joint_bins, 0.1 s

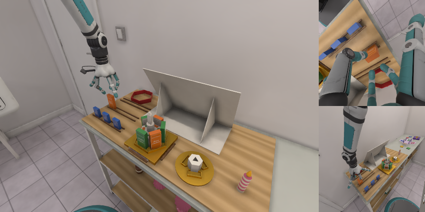R joints -16 49 100 0 30 22, 570 152 138, 0 0 -100, 99 -10 0, 46, tips 0 -31 146, 111 -36 131, 18 25 147, -18 25 147, -112 -37 129. Torso joints 874. Base. Camera 107 -462 497, 71 44 -55, 52 -86 -2

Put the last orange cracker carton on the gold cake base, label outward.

128 131 127 128 126 128 59 128 130 128 128 128 128 127 127 128 129 127 128 128 128 128 128 128 128 128
